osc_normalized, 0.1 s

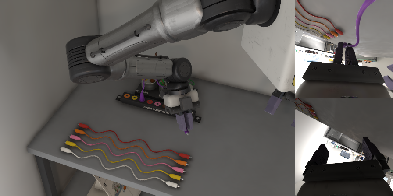R 126 -67 983, -36 61 -71, -31 -79 -53, 94. L 229 199 928, -55 -2 -83, 4 -100 -1, 11. Base. Camera -582 568 1827, 71 -22 -66, -29 -96 0

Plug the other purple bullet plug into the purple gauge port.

[0.000, 0.000, 0.000, 0.000, 0.000, 0.000, -1.00, 0.039, 0.000, 0.125, 0.014, -0.148, 0.048, 1.00, 0.000, 0.000, 0.000]
